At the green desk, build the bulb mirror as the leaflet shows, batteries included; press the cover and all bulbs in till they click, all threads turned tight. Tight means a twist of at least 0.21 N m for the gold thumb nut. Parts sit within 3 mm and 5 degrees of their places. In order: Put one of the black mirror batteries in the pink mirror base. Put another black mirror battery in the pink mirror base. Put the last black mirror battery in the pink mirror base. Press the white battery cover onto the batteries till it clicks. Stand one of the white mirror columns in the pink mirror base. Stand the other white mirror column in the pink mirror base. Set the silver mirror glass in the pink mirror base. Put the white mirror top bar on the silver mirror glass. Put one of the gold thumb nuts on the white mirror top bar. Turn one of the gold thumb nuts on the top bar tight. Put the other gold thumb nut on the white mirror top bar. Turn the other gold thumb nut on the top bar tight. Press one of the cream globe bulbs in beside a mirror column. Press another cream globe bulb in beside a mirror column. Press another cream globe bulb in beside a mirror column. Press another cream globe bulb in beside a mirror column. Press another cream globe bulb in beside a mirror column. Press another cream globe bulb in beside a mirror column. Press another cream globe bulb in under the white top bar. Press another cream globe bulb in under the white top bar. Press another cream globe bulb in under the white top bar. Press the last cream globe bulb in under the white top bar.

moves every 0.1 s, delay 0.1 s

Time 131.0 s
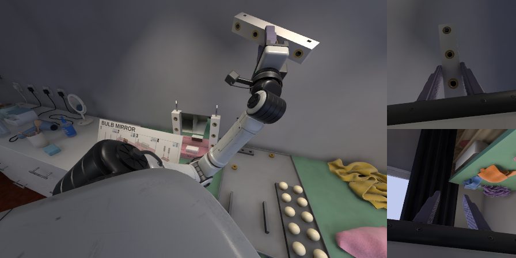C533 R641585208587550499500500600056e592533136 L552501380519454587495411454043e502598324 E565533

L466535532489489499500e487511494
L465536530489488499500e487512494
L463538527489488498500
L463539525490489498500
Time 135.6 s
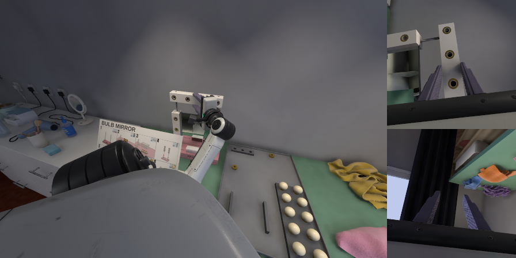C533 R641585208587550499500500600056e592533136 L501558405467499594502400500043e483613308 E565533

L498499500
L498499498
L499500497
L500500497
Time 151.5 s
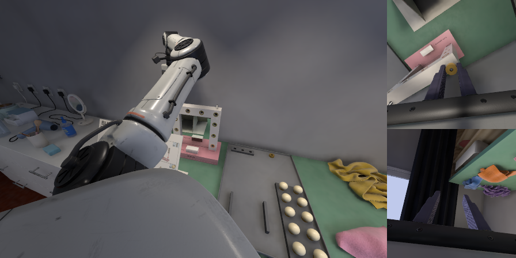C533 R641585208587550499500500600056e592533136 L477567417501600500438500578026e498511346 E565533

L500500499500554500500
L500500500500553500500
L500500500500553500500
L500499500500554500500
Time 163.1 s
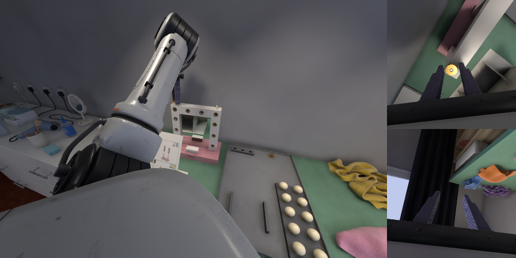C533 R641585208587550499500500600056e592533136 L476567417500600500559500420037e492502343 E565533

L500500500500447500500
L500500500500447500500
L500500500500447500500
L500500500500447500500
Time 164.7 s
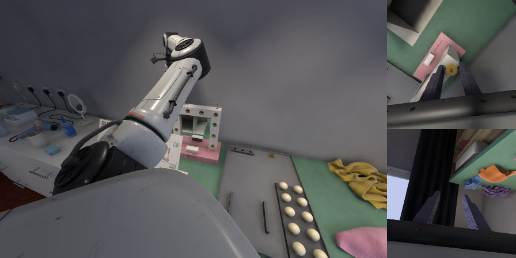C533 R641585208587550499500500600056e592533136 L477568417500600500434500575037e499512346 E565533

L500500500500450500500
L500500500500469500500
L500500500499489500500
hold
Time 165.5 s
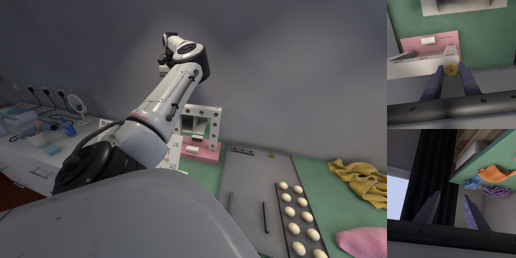C533 R641585208587550499500500600056e592533136 L477568417501600500404501526037e499514347 E565533

L500500500
hold
L500500500500504500500
L500500500500523500500
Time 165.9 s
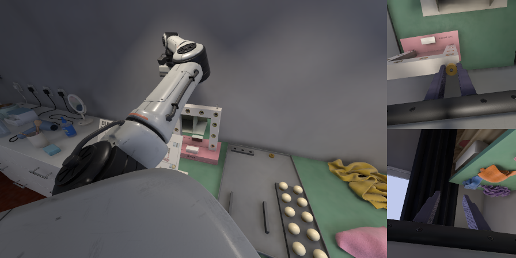C533 R641585208587550499500500600056e592533136 L476568417501600500404501527026e499514347 E565533

L500500500500543500500
L500500500500551500500
L500500500500553500500e498493496
L500500500500554500500
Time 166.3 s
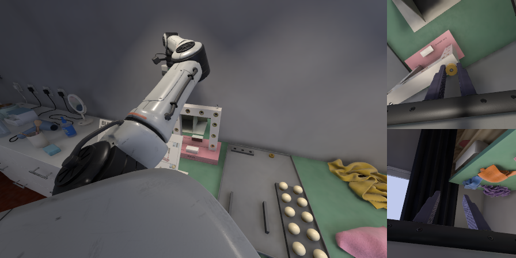C533 R641585208587550499500500600056e592533136 L476568417500600500438500578026e498512346 E565533

L500500500500553500500
L500500500500553500500
L500500500500554500500
L500500500500554499500
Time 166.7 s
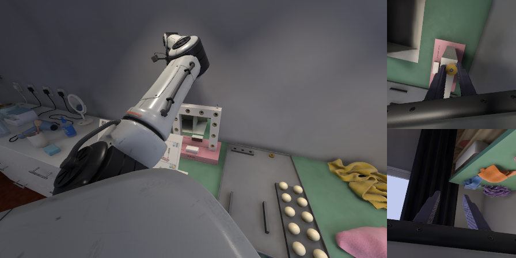C533 R641585208587550499500500600056e592533136 L476568417500600500524501597026e497510346 E565533

L500500500500553499500
L500500500500553500500
L500500500500553500500e495491497
L500500500500553499500
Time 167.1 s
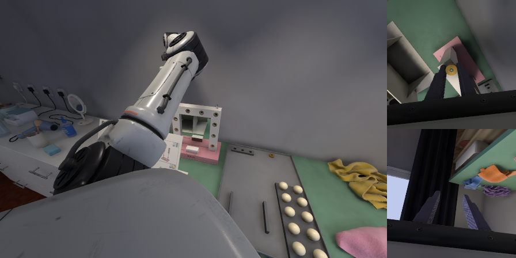C533 R641585208587550499500500600056e592533136 L476568417500600500586501551026e496507345 E565533

L500500500500554500500
L500500500500554500500
L500500500500553499500
L500499500500553500500
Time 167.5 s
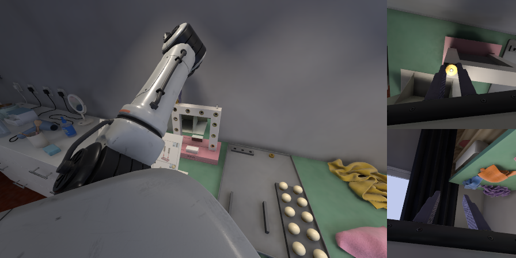C533 R641585208587550499500500600056e592533136 L476568417499600500596501473026e494504344 E565533

L500499500500554500500
L500499500500554499500
L500499500500553500500
L500499500499553500500
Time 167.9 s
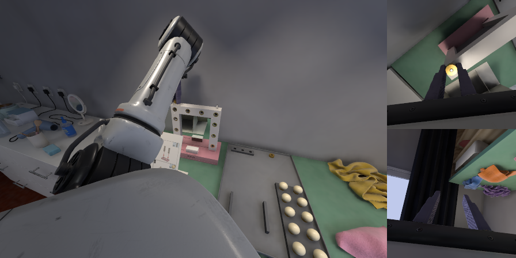C533 R641585208587550499500500600056e592533136 L476568417500600501556501417026e491501343 E565533

L500499500499554500500
L500499500500554500500e488492498
L500499500500553499500
L500499500500553499500
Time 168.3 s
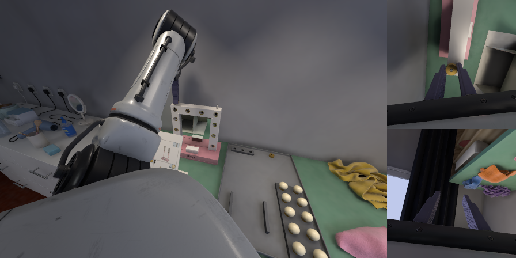C533 R641585208587550499500500600056e592533136 L476568417500600501478500402026e487498342 E565533

L500499500500550500500
L500499500500531500500
L500499500500511500500
hold
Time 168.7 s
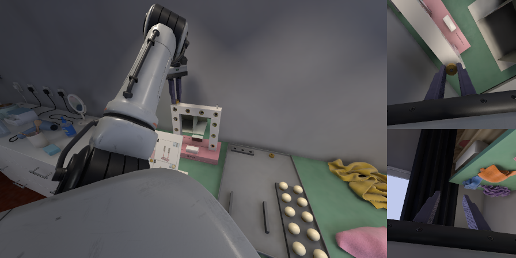C533 R641585208587550499500500600056e592533136 L477568417500600500429500430026e485497342 E565533

hold
L500499500500500500511
hold
hold
hold
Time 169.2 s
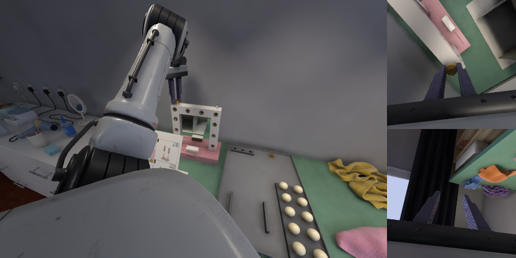C533 R641585208587550499500500600056e592533136 L477567417500600501428500430037e485497342 E565533

hold
hold
L500501499500496500500
L500501499500477500500
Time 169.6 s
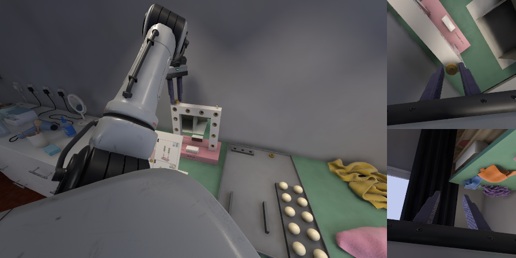C533 R641585208587550499500500600056e592533136 L476568417500600501430500429037e485497342 E565533

L500501500500457500500
L500500500500449500500
L500500500500447500500
L500500500500446500500
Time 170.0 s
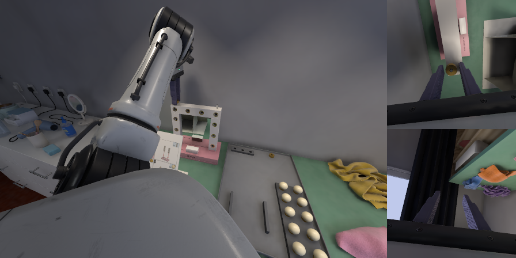C533 R641585208587550499500500600056e592533136 L476568417500600500493500400037e489499342 E565533

L500500500500447500500
L500500500500447500500
L500500500500447500500
L500500500500447500500e504504502
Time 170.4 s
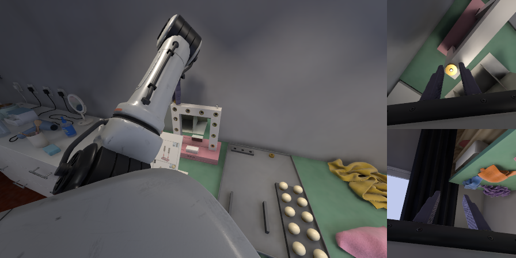C533 R641585208587550499500500600056e592533136 L476568417500600500567500426037e492502343 E565533

L500500501500447500500
L500500500500446500500
L500500500500446500500
L500500500500447500500
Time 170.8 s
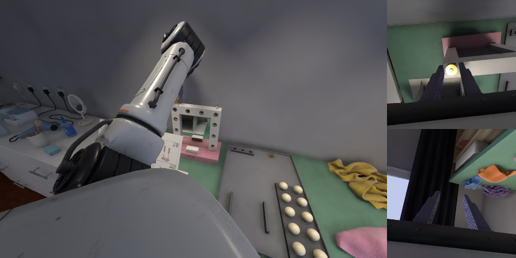C533 R641585208587550499500500600056e592533136 L476568417500600500600500508037e494505344 E565533

L500500500500447500500
L500500500500447501500
L500500500500447501500
L500500500500446500500
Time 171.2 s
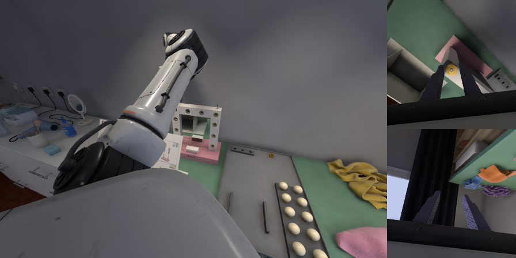C533 R641585208587550499500500600056e592533136 L477568417500600500571501570037e497508345 E565533

L500500500500446500500
L500501500500447500500
L500501500500447500500
L500500500500447500500
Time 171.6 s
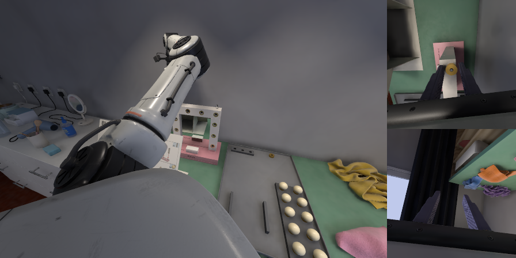C533 R641585208587550499500500600056e592533136 L477568417500600500499500600037e498511346 E565533

L500500500500447500500
L500500500500446500500e500502501
L500500500500446500500
L500499500500447500500
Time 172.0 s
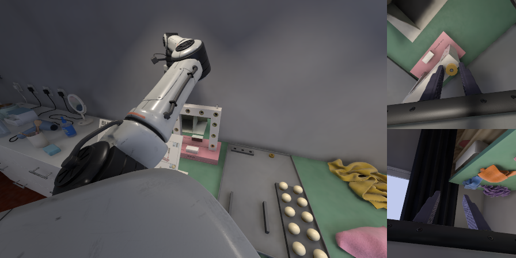C533 R641585208587550499500500600056e592533136 L477568417500600500427500568037e499512346 E565533

L500500500500451500500
L500501500500469500500
hold
L500500500500498500500
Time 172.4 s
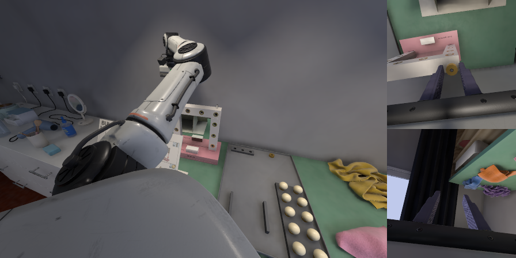C533 R641585208587550499500500600056e592533136 L477568417500600500404500527037e500513346 E565533

L500500500500500500463
hold
hold
hold
hold
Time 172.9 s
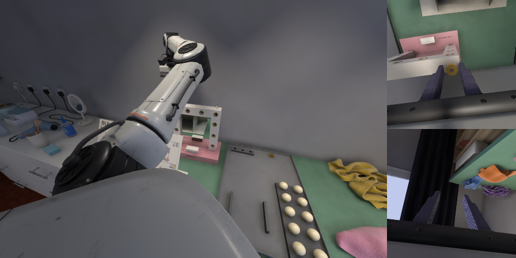C533 R641585208587550499500500600056e592533136 L476568417500600500404500527026e500513346 E565533

hold
L500500500500504499500
L500500500499522499500
L500500500499542500500
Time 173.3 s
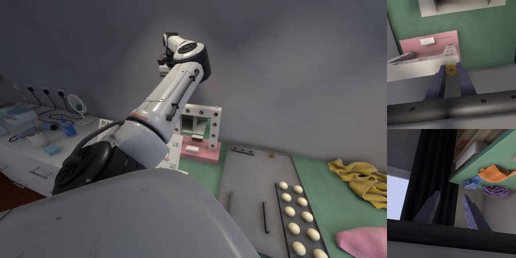C533 R641585208587550499500500600056e592533136 L476568417500600500412500548026e499513347 E565533

L500500500500552500500
L500500500500553499500
L500499500500553499500
L500499500500554500500
